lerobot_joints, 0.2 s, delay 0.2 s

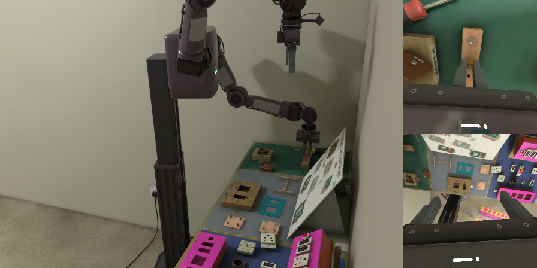R joints -12 146 34 104 -83 55 131, 425 -274 602, 0 0 -100, 0 -100 0, 110. L joints 24 -3 -6 56 1 -80 82, 562 172 53, 0 0 -100, -97 23 0, 10. Torso joints 933. Base. Camera 327 -1517 870, -16 91 -38, 99 15 -6
{"right_j1.pos": -12.1, "right_j2.pos": 146.1, "right_j3.pos": 33.5, "right_j4.pos": 103.8, "right_j5.pos": -82.9, "right_j6.pos": 54.8, "right_j7.pos": 131.2, "right_grip.pos": 100, "left_j1.pos": 23.8, "left_j2.pos": -2.7, "left_j3.pos": -5.7, "left_j4.pos": 55.8, "left_j5.pos": 1.5, "left_j6.pos": -79.6, "left_j7.pos": 81.5, "left_grip.pos": 9, "t1.pos": 932.8, "forward.pos": 0.0, "left.pos": 0.0, "turn_left.pos": 0.0}

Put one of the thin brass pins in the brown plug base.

{"right_j1.pos": -12.0, "right_j2.pos": 146.1, "right_j3.pos": 33.5, "right_j4.pos": 103.9, "right_j5.pos": -82.9, "right_j6.pos": 54.8, "right_j7.pos": 131.2, "right_grip.pos": 100, "left_j1.pos": 22.9, "left_j2.pos": -2.6, "left_j3.pos": -5.8, "left_j4.pos": 59.2, "left_j5.pos": 1.7, "left_j6.pos": -82.1, "left_j7.pos": 81.4, "left_grip.pos": 5, "t1.pos": 932.8, "forward.pos": -0.1, "left.pos": 0.0, "turn_left.pos": 0.0}
